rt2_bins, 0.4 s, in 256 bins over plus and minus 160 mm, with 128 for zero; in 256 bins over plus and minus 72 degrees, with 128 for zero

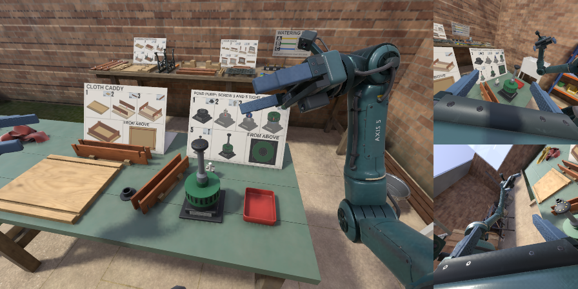R 391 -130 1223, -1 98 -20, 76 -12 -63, 110. L 504 316 1142, 28 -96 -7, -96 -29 2, 110. Base. Camera 115 -16 1339, 80 -15 -59, -19 -98 0

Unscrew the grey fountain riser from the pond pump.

0 140 190 118 104 142 142 0 128 128 128 128 128 128 0 128 128 128
